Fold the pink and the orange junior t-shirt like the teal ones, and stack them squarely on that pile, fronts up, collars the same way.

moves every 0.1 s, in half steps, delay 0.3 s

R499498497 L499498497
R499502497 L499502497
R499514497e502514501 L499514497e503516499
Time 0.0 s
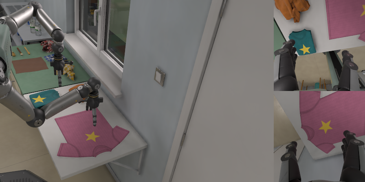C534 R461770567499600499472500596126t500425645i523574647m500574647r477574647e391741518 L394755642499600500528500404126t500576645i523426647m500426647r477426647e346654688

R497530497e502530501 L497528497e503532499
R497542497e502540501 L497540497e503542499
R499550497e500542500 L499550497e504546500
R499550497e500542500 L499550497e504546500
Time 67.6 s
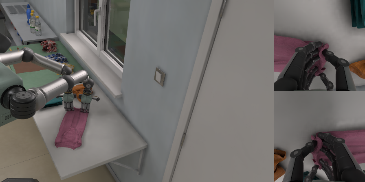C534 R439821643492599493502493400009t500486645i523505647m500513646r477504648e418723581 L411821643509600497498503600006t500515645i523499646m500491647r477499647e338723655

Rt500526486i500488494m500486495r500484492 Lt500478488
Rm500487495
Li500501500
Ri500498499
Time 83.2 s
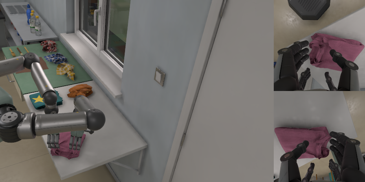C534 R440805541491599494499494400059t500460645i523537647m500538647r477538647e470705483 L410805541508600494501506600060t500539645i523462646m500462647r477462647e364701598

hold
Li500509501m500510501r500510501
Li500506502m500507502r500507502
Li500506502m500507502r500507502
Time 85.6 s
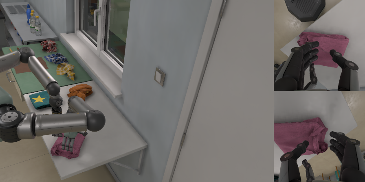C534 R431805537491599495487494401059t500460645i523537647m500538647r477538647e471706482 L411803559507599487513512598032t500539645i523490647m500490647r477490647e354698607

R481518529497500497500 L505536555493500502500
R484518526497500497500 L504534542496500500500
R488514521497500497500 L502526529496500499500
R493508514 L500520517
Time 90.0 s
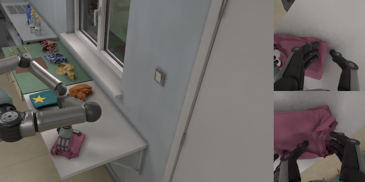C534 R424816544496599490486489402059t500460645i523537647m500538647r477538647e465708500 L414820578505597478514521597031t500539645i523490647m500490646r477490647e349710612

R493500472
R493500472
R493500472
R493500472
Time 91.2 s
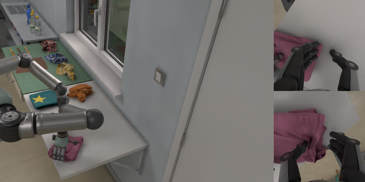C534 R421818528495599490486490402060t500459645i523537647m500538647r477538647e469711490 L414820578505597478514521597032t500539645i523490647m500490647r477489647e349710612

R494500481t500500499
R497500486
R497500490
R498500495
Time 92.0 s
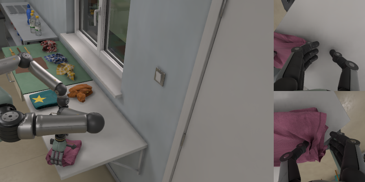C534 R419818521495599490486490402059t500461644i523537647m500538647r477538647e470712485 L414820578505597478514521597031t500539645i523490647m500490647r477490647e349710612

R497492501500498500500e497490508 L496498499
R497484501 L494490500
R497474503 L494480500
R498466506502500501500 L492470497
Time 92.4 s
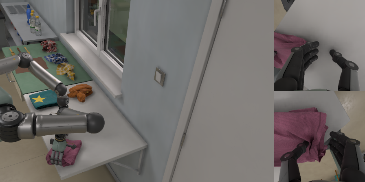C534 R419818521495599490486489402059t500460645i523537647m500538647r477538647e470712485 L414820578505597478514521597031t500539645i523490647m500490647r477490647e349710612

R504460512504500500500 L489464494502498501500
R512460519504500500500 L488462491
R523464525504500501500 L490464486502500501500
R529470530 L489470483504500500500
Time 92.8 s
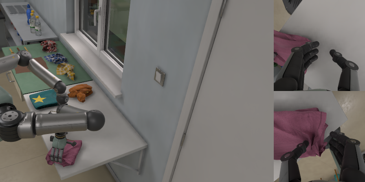C534 R420812522495599491487491401059t500460645i523537647m500538647r477538647e470708485 L413815578505597478514521597032t500539645i523490647m500490647r477490647e347707613

R531474531504500501500 L491474484
R531474533504500501500 L493474485504500500500
R531474531 L492474482
R531476531504502501500 L490474481504502500500
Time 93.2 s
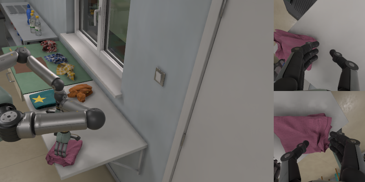C534 R425805528494600494487493401059t500461645i523537647m500538647r477538647e471703482 L411808575505598480513519597032t500539645i523490647m500490647r477490647e346703614

R528478527 L491478484
R522482521502500501500e497486501 L494482487503500499500
R515486516e499486504 L495486492
R510490512 L494490493
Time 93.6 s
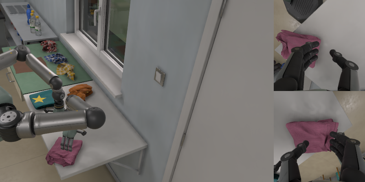C534 R432800535493600496486495401059t500461645i523537647m500538647r477538647e471700480 L410803572505598483514516598032t500539645i523490647m500490647r477490647e346699614

R504494506
L496498499
R498498499 L498498499
hold
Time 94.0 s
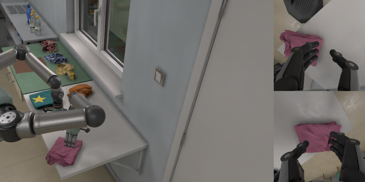C534 R436798538493600497486496401059t500461645i523537647m500538647r477538647e470697480 L409801570506599484514515598032t500539645i523490647m500490647r477490647e346697614

Ri500491500m500490500r500491500
Ri500492502m500493502r500493502
Ri500492502m500493502r500493502
Ri500492501m500492501r500493501
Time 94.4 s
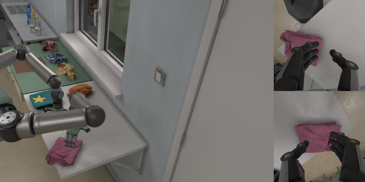C534 R436798538493600497486496401059t500461645i523537647m500537647r477538647e470697480 L409801570506599484514515598032t500539645i523490647m500490647r477490647e346697614

Ri500490500m500490500r500491501
Ri500489499m500489499r500490500
Ri500489499m500490499r500490500
Ri500489499m500490499r500489499
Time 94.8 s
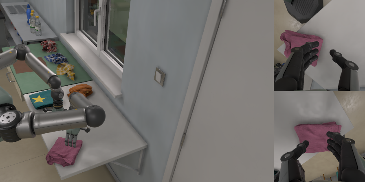C534 R436798538493600497486496401051t500461645i523529649m500530649r477530648e470697480 L409801570506599484514515598032t500539645i523490647m500490647r477490647e346697614

Ri500490499m500490499r500489499
Ri500493499m500492499r500491499
Rr500494499
Rr500497499
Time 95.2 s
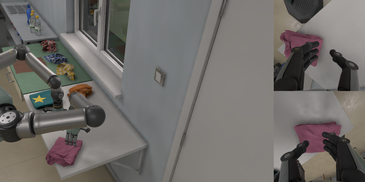C534 R436798538493600497486496401038t500461645i523515648m500516648r477517648e470697480 L409801570506599484514515598032t500539645i523490647m500490647r477490647e346697614

hold
R499498502 L498498499502500501500
R500502511502504501500 L500502496503504499500
R501506520500508500500 L503508492503508499500
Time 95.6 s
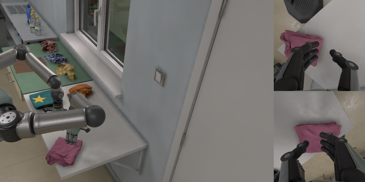C534 R436798538493600497486496401032t500461645i523510647m500510647r477510647e470697480 L409801570506599484514515598032t500539645i523490647m500490647r477490647e346697614

R505512532499510502500 L506518489504510500500
R507518543499514502500 L509524488507512498500
R508530552499512502500 L507532486509512499500e529506479
R510540555500508500500 L506536485510510497500
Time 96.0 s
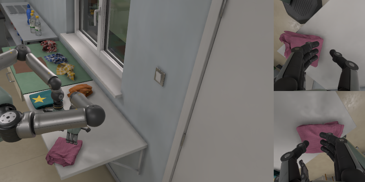C534 R437799541492600497482496402031t500461645i523510647m500510647r477510647e470698482 L410802569505599485518513598032t500539645i523490647m500490647r477490647e347697613

R509542546 L502534488507504498500
R505540534 L497530490505500498500
R501532522 L496524494
R500522513 L495514496503500499500
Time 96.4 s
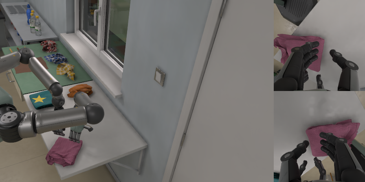C534 R439806552491600497475495403031t500461645i523510647m500510647r477510647e468702491 L412809566505599491525507596032t500539645i523490647m500490647r477490647e353700608

R500510506 L496506499
hold
hold
hold
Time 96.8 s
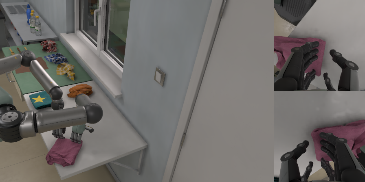C534 R440813557491600497475495403031t500461645i523510647m500510647r477510647e466707496 L411814565506600493525505597032t500539645i523490647m500490647r477490647e355703607

R498500499 L498500499
R498510499 L498508499
R499520497 L497516497
R501524496 L497520497
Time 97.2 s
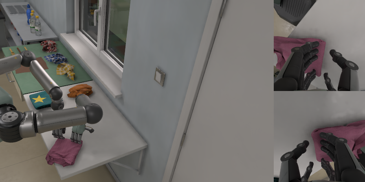C534 R440813557491600497475495403031t500461645i523510647m500510647r477510647e466707496 L411814565506600493525505597032t500539645i523490647m500490647r477490647e356703607

R501526496 L499520497
R500524496 L499520497
R499522497 L496518499
R499514497 L496514499
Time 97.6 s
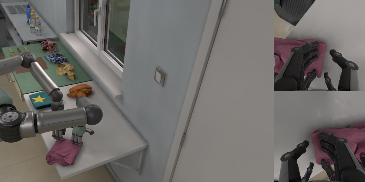C534 R441818556491600497475495403031t500461645i523510647m500510647r477510647e466709497 L411818565506600493525505597032t500539645i523490647m500490647r477490647e356705606

R501508498
R501506498 L499504502
L499504504
hold
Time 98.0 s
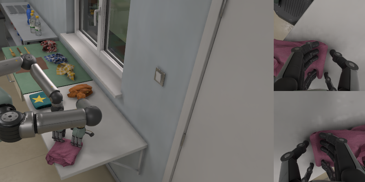C534 R441820556491600498475495403030t500461645i523508646m500509646r477509646e466711497 L411821564507600493525505597030t500539645i523490647m500492645r477491646e357708606

R501504498
hold
hold
hold
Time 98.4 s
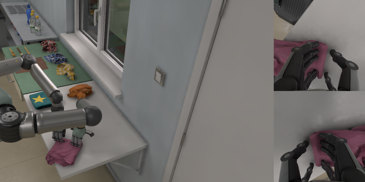C534 R441820556491600497475495403030t500461645i523508646m500509646r477509646e466711497 L411821564506600493525505597030t500539645i523490647m500491645r477491646e357708606

hold
hold
Lt500483500
Lt500481499
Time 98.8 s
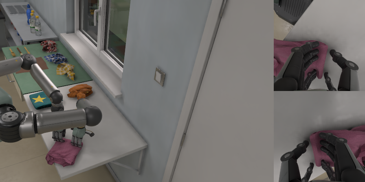C534 R441820556491600497475495403030t500461645i523508646m500509646r477509646e466711497 L411821564506600493525505597030t500539645i523490647m500491645r477491646e357708606

Lt500481499
Lt500481497
Lt500482497
Lt500482496
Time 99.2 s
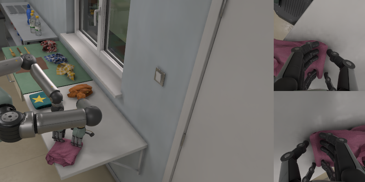C534 R441820556491600497475495403030t500461645i523508646m500509646r477509646e466711497 L411821564506600493525505597018t500527645i523490647m500491645r477491646e357708606

Lt500483495
Lt500486496
hold
hold
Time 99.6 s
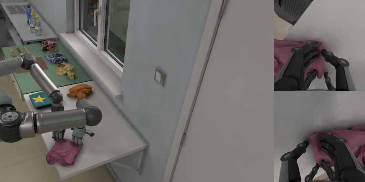C534 R441820556491600497475495403030t500461645i523508646m500509646r477509646e466711497 L411821564507600493525505597005t500513643i523490647m500490646r477490646e357708606

hold
hold
hold
Rt500512499
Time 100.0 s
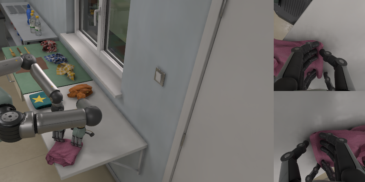C534 R441820556491600497475495403030t500461645i523508646m500509646r477509646e466711497 L411820565507600493525505597003t500508644i523490647m500487646r477489647e357708606

Rt500516501
Rt500520498
Rt500519498
Rt500519496
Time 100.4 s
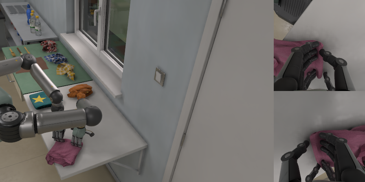C534 R441820556491600497475495403026t500464645i523508646m500509646r477509646e466711497 L411820565507600493525505597003t500508644i523490647m500487647r477489647e357708606

Rt500518496
Rt500518495
Rt500515496
R499506497
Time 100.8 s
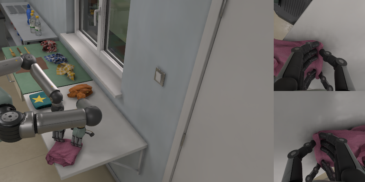C534 R441820556491600497475495403010t500482644i523509646m500509646r477509646e466711497 L411820565507600493525505597003t500508644i523490647m500487647r477489647e357708606

hold
hold
hold
R500500496 L496500499
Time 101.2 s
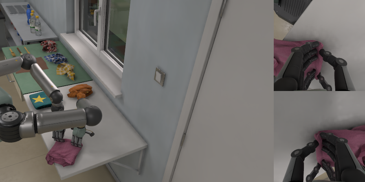C534 R441820556491600498475495403005t500491644i523511647m500513648r477511647e466711497 L412820565507600493525505597003t500508644i523490647m500487647r477489647e357708606

R499494497 L496492499
R499486497500502500500 L498484499502500501500
R498476499 L498474499
R497464503503500499500 L498464499504502500500
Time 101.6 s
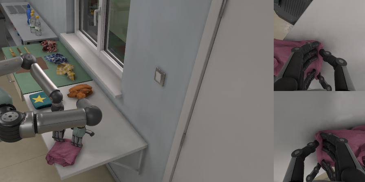C534 R441820556491600497475495403005t500491644i523511647m500514648r477512647e466711497 L411820565506600493525505597003t500507643i523490647m500487647r477489647e356708606

R496456505505500498500 L497456501507502498500
R498454506508500496500 L500454504507500498500
R500456506510500497500 L500456506509500499500
R500456506510500497500 L500456506510500497500
